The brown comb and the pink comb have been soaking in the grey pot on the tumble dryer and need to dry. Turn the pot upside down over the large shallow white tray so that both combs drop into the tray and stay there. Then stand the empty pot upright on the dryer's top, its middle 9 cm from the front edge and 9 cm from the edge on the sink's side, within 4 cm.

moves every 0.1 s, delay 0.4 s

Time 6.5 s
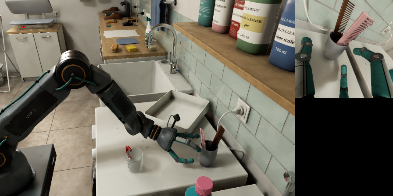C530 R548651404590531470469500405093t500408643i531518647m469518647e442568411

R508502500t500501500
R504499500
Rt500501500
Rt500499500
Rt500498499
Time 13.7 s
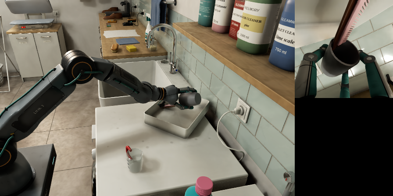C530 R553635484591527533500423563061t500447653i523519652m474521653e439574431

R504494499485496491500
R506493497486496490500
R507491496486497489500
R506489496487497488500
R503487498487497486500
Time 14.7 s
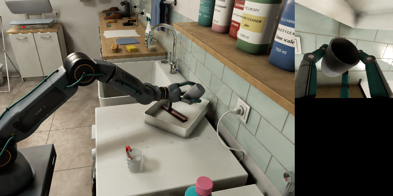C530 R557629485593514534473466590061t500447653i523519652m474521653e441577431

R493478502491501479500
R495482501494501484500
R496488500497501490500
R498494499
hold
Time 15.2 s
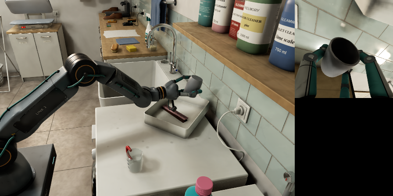C530 R555620486594492534466492594061t500447653i523519652m474521653e441578433

hold
hold
hold
hold
R500498498
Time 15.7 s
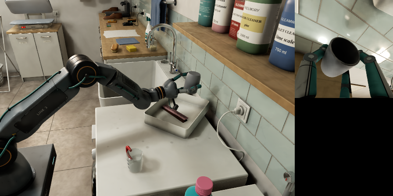C530 R554617486593482533466500594061t500447653i523519652m474521653e442579434

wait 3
R493498500503499503500
R485498501508499506500
R473497503516498511500
R463496505523498515500
R455496506529498519500
R450496506533499521500
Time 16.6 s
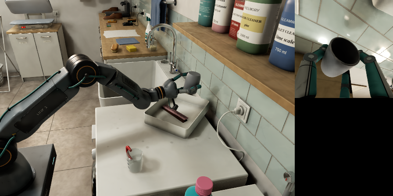C530 R553617486593484533466497594061t500447653i523519652m474521653e442579434

R449496505535500522500
R449496505536501521500
R450497504536502521500
R451498504536503520500
R453498503537505520500
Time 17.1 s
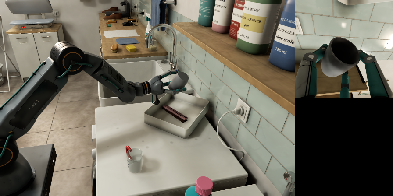C530 R535616489595495531470453583061t500447653i523519652m474521653e431568434

R454499502537506519500
R455500501538507518500
R455500501538507517500
R455501500538508517500
R455501500537509517500
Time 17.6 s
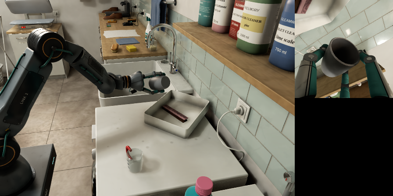C530 R514616491596509528495410544061t500447653i523519652m474521653e415556434

R455502499537510516500
R455503499537511516500
R456504499538512515500
R456506499538512515500
R457508498538513514500
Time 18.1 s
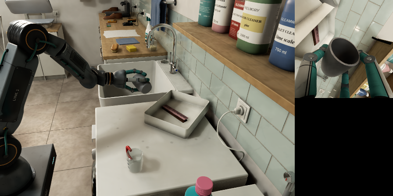C530 R494617491595519525522403487061t500447653i523519652m474521653e402549432

R459510498538513513500
R461513498538513512500
R463518498538514511500
R466526498538514510500
R471535498537513509500
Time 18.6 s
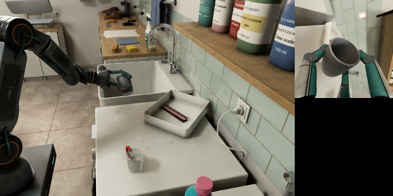C530 R474620491594527521534434433061t500447653i523519652m474521653e392545431

R480546498529509507500
R489552498519506504500
R495550498509503502500
R498542499
R499532499
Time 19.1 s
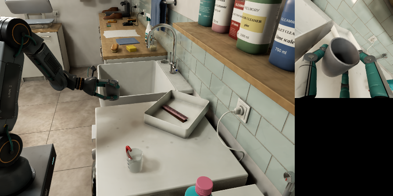C530 R459631490593530519524487404061t500447653i523519652m474521653e386546435

R500524499501500501500
R500517499
R500512499
R500508499
R500506499
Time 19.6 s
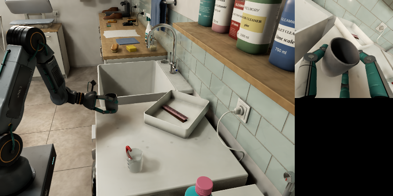C530 R456651490593531519520499402061t500447653i523519652m474521653e390557451

hold
hold
hold
Rt500484497i507504500m491495499
Rt500484498
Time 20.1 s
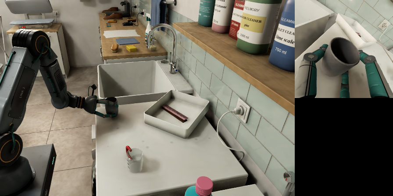C530 R456656490593531519520500402061t500447653i523518652m474521653e391561456

Rt500484497i505502499
Rt500485496i505502499m492496498
R501499499t500485495m496502498
Rt500490497m497505498
Rt500495499i501500499m499507499
Rt500497500m499506498
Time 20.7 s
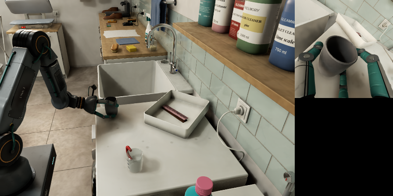C530 R456656490593531519520500402079t500431650i529521651m466516652e391561456

Rt500497499m498507498
Rt500495498m498506498
Rt500495498m499503498
Rm500498498
Rt500497499m501494499
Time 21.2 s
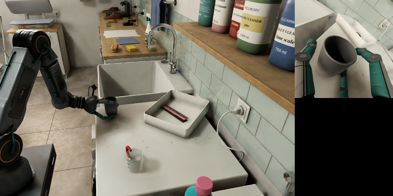C530 R457656490593531519520500402092t500417646i531521650m464522649e391561456

Rt500497499
Rt500496499m500496500
Rt500496498m500498499
R501500499t500494496m500498499
Rt500494496m500498499
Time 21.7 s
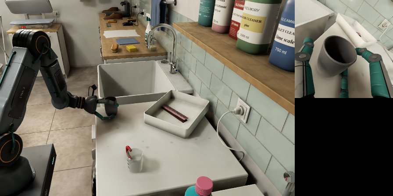C530 R457656490593531519520500402096t500411644i532521650m465522646e391561456

Rm500498499
Rt500499500
Rt500499500
Rm500498499
R497498498t500501500m500497499
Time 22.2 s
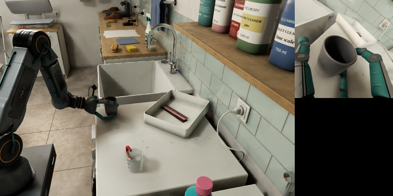C530 R457656490593531519520500402100t500403640i532521650m466518645e391561456

R492496496
R484491492t500499500
R474485489t500502502i502499499
R467475488t500505503i503500498
R463464489t500508504i504500498
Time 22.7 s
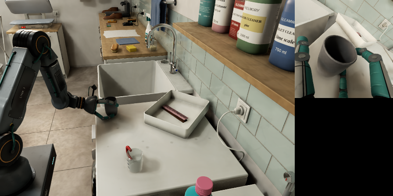C530 R456656490593531519520500402098t500402639i532521650m467515644e391561456

R466457491t500506503i502500498
R472455493
R481460495t500500501i500499499
R488470496t500499500
R494481498
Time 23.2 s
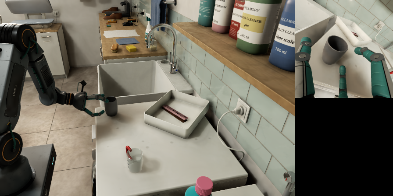C530 R444646486593531520521500402096t500409643i534521648m467515644e382554449

R498490499t500501500
hold
R501498499
Rt500499500
hold
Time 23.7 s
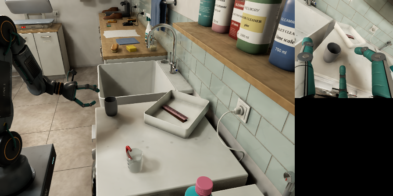C530 R436633484593531520521500402095t500409644i534520647m467515644e375544434

hold
Rt500501500
Rt500500499
Rt500501500
Rt500500499
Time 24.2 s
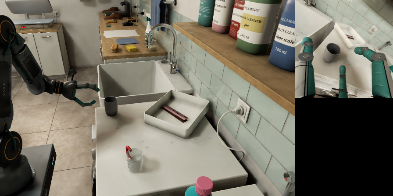C530 R436632484593531519520500402095t500409644i534520647m467515644e375544433

Rt500499500
hold
hold
Rt500501500
hold
hold
